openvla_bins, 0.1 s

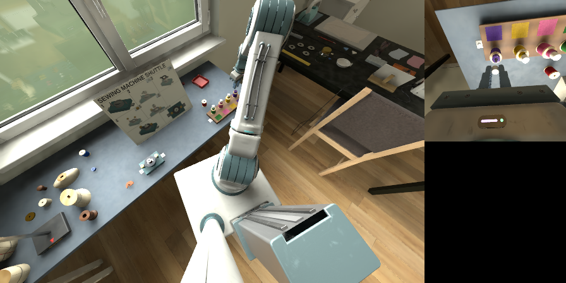R 149 -351 889, -7 34 94, -74 61 -28, 15. Base. Camera 763, 0 -43 -90

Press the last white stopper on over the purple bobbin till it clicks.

129 130 127 128 128 128 14 128 128 128
